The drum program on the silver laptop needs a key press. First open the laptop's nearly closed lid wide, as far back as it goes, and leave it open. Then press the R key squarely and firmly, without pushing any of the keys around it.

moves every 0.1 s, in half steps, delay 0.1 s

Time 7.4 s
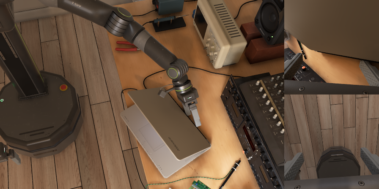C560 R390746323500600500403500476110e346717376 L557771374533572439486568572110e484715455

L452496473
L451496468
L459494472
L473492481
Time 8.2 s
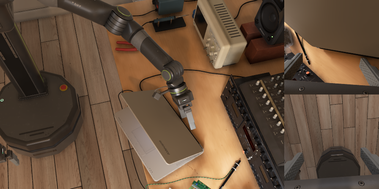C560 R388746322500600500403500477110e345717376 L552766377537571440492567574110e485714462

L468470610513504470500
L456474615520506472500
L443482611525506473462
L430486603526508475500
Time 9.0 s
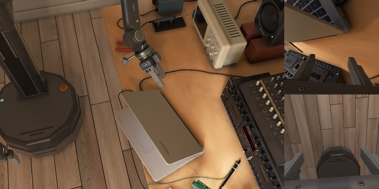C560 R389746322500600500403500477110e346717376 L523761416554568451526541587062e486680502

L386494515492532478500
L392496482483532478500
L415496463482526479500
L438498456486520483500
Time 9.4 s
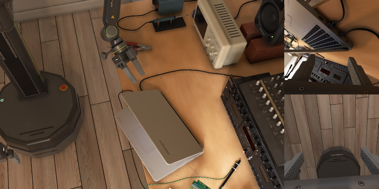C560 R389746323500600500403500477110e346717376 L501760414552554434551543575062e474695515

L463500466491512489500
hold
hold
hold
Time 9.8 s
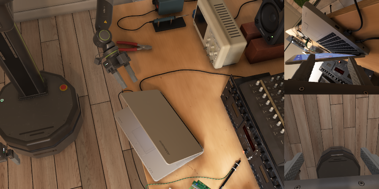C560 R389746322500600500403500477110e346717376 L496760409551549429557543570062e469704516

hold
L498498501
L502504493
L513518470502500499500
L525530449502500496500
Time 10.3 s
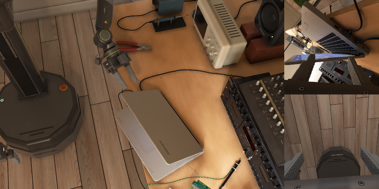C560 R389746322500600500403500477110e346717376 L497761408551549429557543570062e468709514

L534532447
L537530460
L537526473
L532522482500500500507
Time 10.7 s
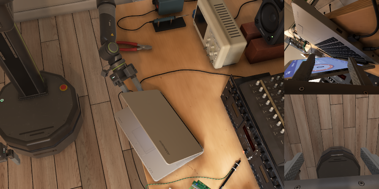C560 R389746322500600500403500477110e346717376 L506770397551548429558541570062e466721505

L520516493
L511510501497498503510
L504502502489494512500
L503498500483488520513
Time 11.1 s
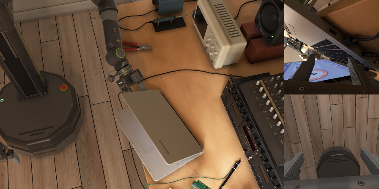C560 R389746322500600500403500477110e346717376 L510773395551548429556544570069e466722503

L504500502478486524500
L504502502477486528500
L505504503476484534500
L508506503475482538500
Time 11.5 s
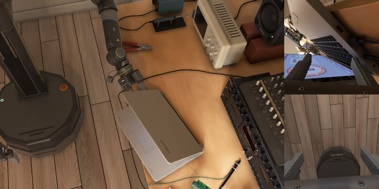C560 R388746322500600500403500477110e346716376 L511770396553544427542561567076e466722503

L508508503473482539500
L511510504473482542500
L511512504473482545500
L512514505474482544500
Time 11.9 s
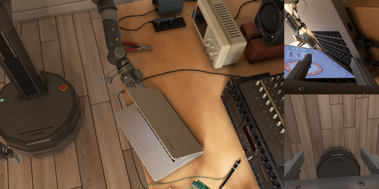C560 R388746323500600500403500477110e346716376 L512769397555541427523577560074e466721503

L514516504473482545500
L514518504473482545500
L515520505473482545503
L515522505473482545500
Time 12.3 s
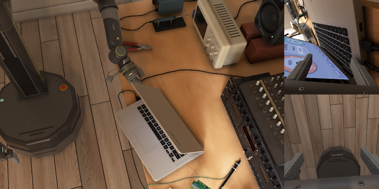C560 R388746323500600500403500477110e346716376 L514768398556540428504586551073e467720504

L517524504473482545500
L518524506473482545500
L520526504473482545500
L520526501477484541500
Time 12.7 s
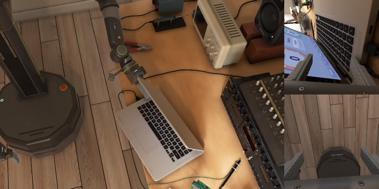C560 R388746323500600500403500477110e346716376 L516768400556541429480591537072e468718504

L516526500484488530500
L513524497
hold
hold
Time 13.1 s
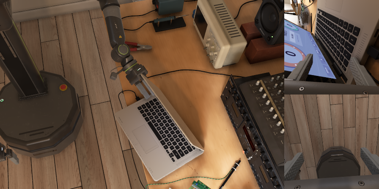C560 R388746323500600500403500477110e346716376 L517769400557543430471590531071e469718504

L517526498482492529500
L523526502476482539500
L527528503474478544500
L530530504474478544510
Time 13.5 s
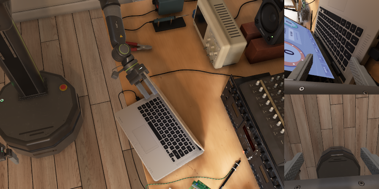C560 R388746323500600500403500477110e346716376 L519769401557545432456587520071e470717503

L531530505477480538500
L531530505480482535515
L531528505484482530500
L531528505487484527516
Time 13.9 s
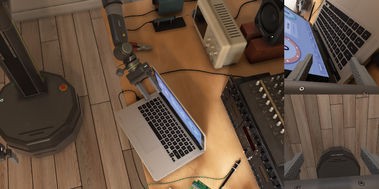C560 R387746323500600500403500477110e346716376 L521769402556548433441581509075e472714503

L528530505490484525500
L528532505493484525515
L528532505494484524500
L528532505495484525516
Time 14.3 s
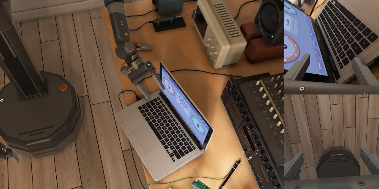C560 R388746323500600500403500477110e346716376 L523768403556551434433574500084e474712503

L528534505495484525500
L527534506497484524517
L527534506497484524500
L527534506497484524518
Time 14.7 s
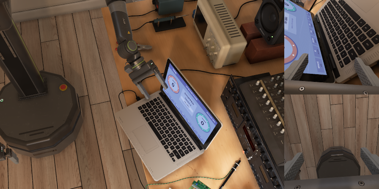C560 R388746323500600500403500477110e346716376 L524769404555554436427568496090e475709502

L528534508495482525500
L529536509495480528517
L533538511493478532500
L536542514492476536500
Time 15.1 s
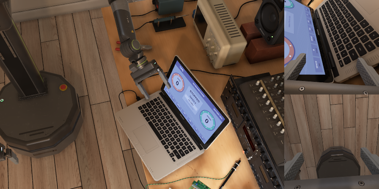C560 R387746323500600500403500477110e346716376 L525769404551560438419558490102e478706501

L536546517490474538500
L533550519487472537500
L530550516
L525546513498480513500
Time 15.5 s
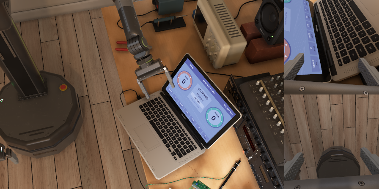C560 R388746323500600500403500477110e346716376 L528770406542565436410539480104e480703500

R507502499 L507506499500500500500
hold
L509506498500494503496
hold
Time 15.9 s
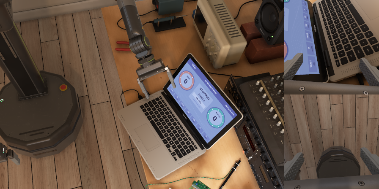C560 R389746322500600500403500476110e346716376 L528770405542564435410541482109e481701501

R497500503 L502508506
L501510507
hold
hold
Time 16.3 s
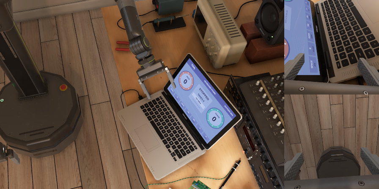C560 R389746322500600500403500477110e346716376 L529770405543564436411541481104e480702500

hold
hold
hold
hold
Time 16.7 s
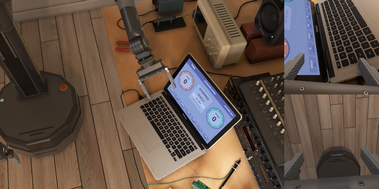C560 R389746322500600500403500477110e346716376 L529770405543563436411541481104e480702500

hold
hold
L497500508509502498495
L497490508514508488500
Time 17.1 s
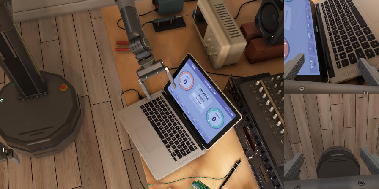C560 R389746322500600500403500477110e346716376 L529770405543564436411542482103e480702500

R497496503 L504486507516512481500
L507484508514516477500
L508486506512516477500
R496500501 L510492505510514481500
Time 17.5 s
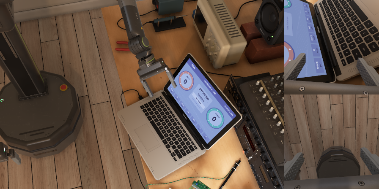C560 R389746323500600500403500477110e346717376 L531767406547564439418557496099e481699501

L507496505506508489500
L500496503502502496500
hold
hold
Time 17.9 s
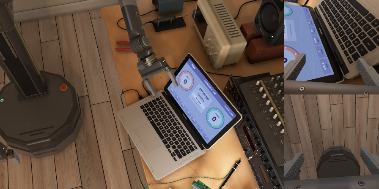C560 R389746322500600500403500477110e346717376 L532767406549562439422563502099e482699501

hold
hold
L497500503
L498500504
hold
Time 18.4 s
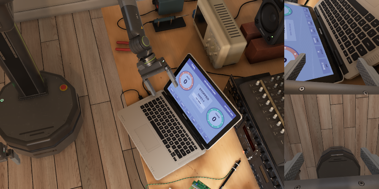C560 R389746322500600500403500477110e346717376 L532767406549563439422563502099e481699501

hold
hold
L499502498497502497500
L503506495496504495504
L503510497497502497500
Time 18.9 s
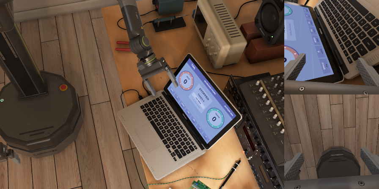C560 R389746322500600500403500477110e346717376 L533768405549561437423564502099e480701500

L501512502498498501506
L503516503497494503500
L505522503497494505512
L504526505497494508500
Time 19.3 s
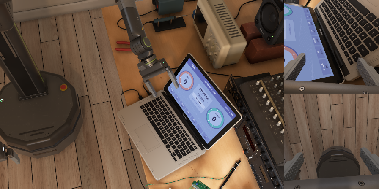C560 R388746323500600500403500477110e346716376 L533768406549560437422563500101e480703500

L505528506496492511508
L509530508497488515500
L511532509494486518500
L514532509493486519500
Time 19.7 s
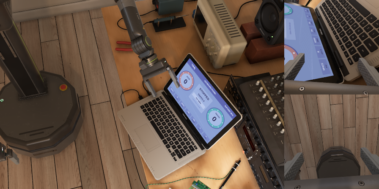C560 R388746323500600500403500477110e346716376 L533769406546561436419559498103e480702499

R506500500 L512534508496484520500
L509532508497486515500
L508532506
hold
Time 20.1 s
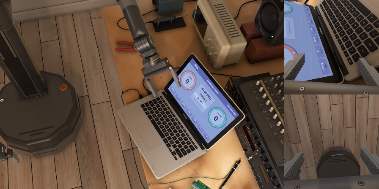C560 R388746323500600500403500477110e346716376 L534769406544562435416555497102e481701499

hold
hold
hold
hold
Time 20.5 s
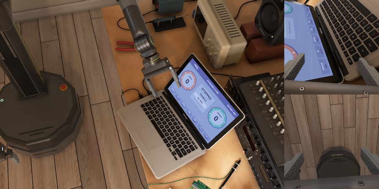C560 R388746323500600500403500477110e346716376 L534769406544562435416555497102e481701499

hold
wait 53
L504524505501490502500
L498514501503494495497
L494502500505498490500
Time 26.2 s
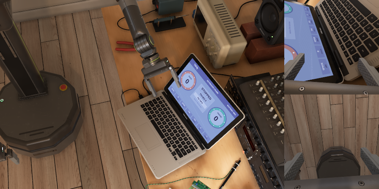C560 R388746322500600500403500477110e346716376 L534769406545562436419558498105e481702500

L490492498505502490467
L488488495504506502500
L479490491503510513500
L475492490504514517500
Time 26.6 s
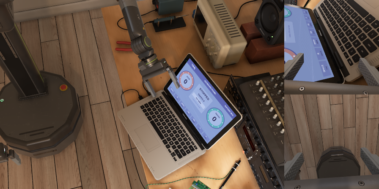C560 R389746322500600500403500477110e346717376 L531767404542564436419559506084e482698499

L477496491506516519500
L478500490501518520500
L481504490497518518500
L481506490494518518500
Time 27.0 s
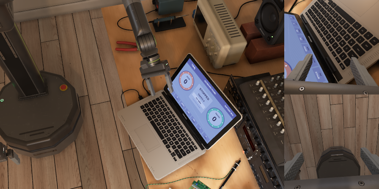C560 R389746322500600500403500477110e346717376 L528768402526570433414548516073e484696497

L481508490493522519500
L481508490492524518500
L480508489489524518500
L481508490488522516500
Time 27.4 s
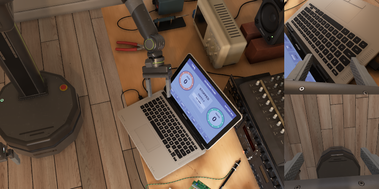C560 R389746322500600500403500477110e346717376 L524770399505568427411536529073e484702494

L485508492491520514500
L490506495494514508500
hold
L497498503
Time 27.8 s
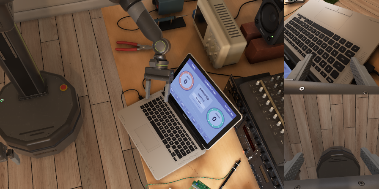C560 R389746322500600500403500477110e346717376 L522772397489563423413531538073e483707490

L495496504500500500500
L497498503
hold
L500506503
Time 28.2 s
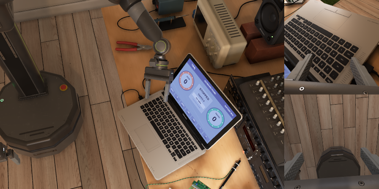C560 R389746322500600500403500477110e346717376 L522772398489563423413531538073e483707490

L501516504501500502500
L503518503498498504500
L503514500497496505500
L504518502495496507500
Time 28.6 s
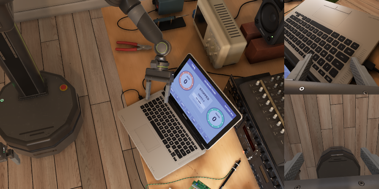C560 R389746322500600500403500477110e346717376 L523774398488562422411529537072e482710488

L506524500495494507509
L508524501495492510500
L510524499492492509515
L513524499489492509500
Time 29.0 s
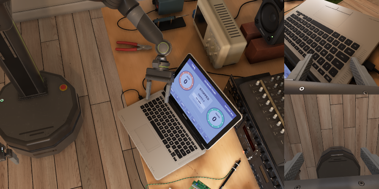C560 R388746322500600500403500477110e346716376 L523775398487562422410525535073e482712486

L514524498488492510517
L513524499489494512500
L506526500491496511500
L504526502
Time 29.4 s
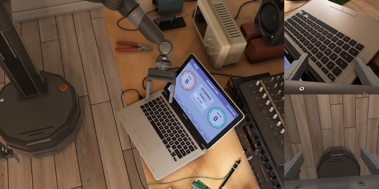C560 R388746323500600500403500477110e346716376 L525774398488559420408523531090e482712485

L504526502491498508500
hold
hold
L506526500489496509507
L508526501489494512512
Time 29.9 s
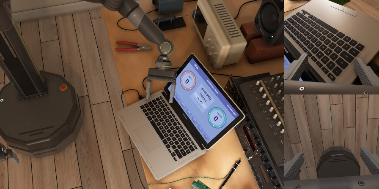C560 R388746322500600500403500477110e346716376 L525774398488559420408523531090e482712484

L511524501489494512500
L513524499488494510515
L516526500487494509500
L511524501488496508513
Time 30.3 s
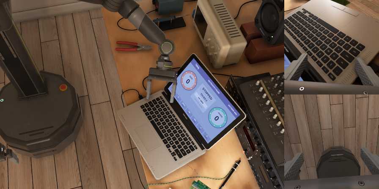C560 R388746322500600500403500477110e346716376 L527774398488557419406520528101e482713483

L507524502491496508500
L507526502491496508500
L507526502
L507526502490496506500
